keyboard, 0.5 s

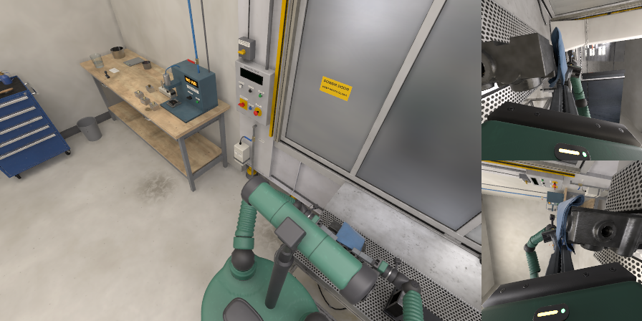R 570 1206 517, -72 9 69, 29 94 18, 3. L 485 1204 587, 71 12 -69, -15 -93 -33, 2. Base. Camera 1442, -1 72 69, 100 1 0

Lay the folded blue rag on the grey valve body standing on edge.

R> d1 f3 s3 i3 l3 x3 L> d2 f4 i4 e1 l3 x2
